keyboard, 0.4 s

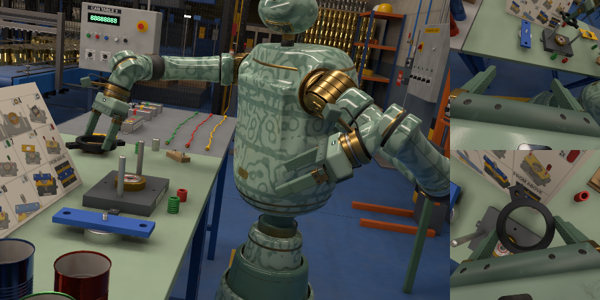R -302 332 1213, -26 94 -21, -63 0 78, 108. L 152 255 837, -76 59 26, 23 -14 96, 110. Base. Camera 470, 3 25 97, 99 -13 0

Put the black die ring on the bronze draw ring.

R> d56 f19 s25 e27 x10
